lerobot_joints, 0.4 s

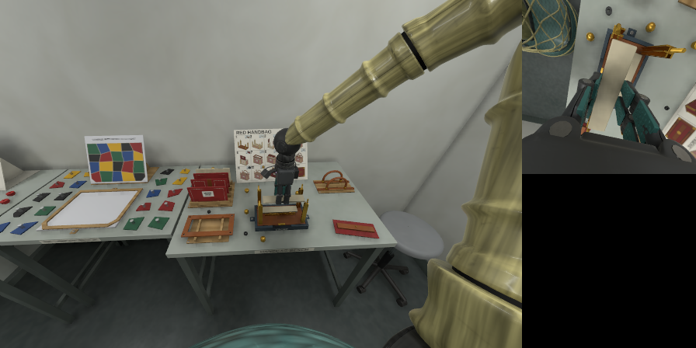R joints 153 26 16 125 -47 -43 -37, 595 -231 173, 0 1 -100, 98 -21 0, 35. Torso joints 605. Base. Camera 134 -23 648, 78 -21 -59, -26 -97 0
{"j1.pos": 152.9, "j2.pos": 26.3, "j3.pos": 16.0, "j4.pos": 124.8, "j5.pos": -46.8, "j6.pos": -43.2, "j7.pos": -37.0, "grip.pos": 31, "t1.pos": 604.6, "forward.pos": 0.0, "left.pos": 0.0, "turn_left.pos": 0.0}

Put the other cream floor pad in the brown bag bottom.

{"j1.pos": 151.2, "j2.pos": 25.2, "j3.pos": 15.1, "j4.pos": 125.1, "j5.pos": -48.2, "j6.pos": -40.3, "j7.pos": -36.0, "grip.pos": 0, "t1.pos": 604.5, "forward.pos": 0.1, "left.pos": 0.0, "turn_left.pos": 0.0}
